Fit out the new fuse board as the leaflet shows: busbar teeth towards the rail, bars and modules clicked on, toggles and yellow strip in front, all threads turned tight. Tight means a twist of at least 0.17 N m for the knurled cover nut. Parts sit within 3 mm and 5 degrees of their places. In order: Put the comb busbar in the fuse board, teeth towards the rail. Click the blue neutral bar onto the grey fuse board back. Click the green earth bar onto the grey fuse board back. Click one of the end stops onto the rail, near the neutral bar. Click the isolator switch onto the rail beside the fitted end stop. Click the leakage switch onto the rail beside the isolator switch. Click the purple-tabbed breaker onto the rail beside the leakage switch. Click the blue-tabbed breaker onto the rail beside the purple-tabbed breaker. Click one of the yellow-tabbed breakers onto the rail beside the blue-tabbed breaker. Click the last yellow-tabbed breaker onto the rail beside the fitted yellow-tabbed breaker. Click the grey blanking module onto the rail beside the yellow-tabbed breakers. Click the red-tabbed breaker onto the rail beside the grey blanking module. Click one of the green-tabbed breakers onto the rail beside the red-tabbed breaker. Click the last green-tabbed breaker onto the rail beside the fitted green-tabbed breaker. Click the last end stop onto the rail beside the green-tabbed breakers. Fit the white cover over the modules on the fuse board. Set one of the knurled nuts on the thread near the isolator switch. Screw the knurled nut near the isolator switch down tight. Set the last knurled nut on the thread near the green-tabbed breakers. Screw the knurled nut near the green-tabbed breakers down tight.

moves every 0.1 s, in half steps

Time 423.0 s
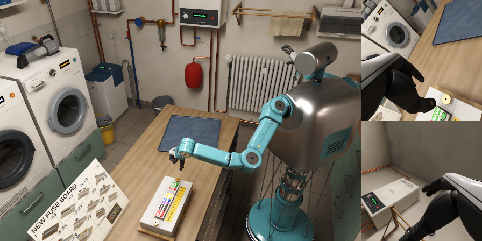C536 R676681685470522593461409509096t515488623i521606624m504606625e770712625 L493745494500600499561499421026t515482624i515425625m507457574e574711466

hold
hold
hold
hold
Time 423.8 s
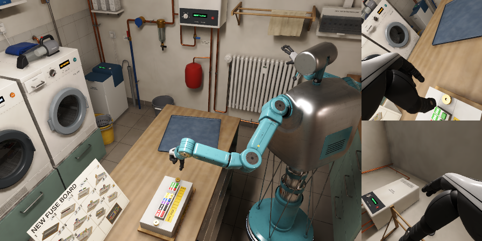C536 R676681685470522593461409509096t515488623i521606624m504606625e770712625 L493745494501600499561499421026t515482624i515425625m507457574e574711466

done
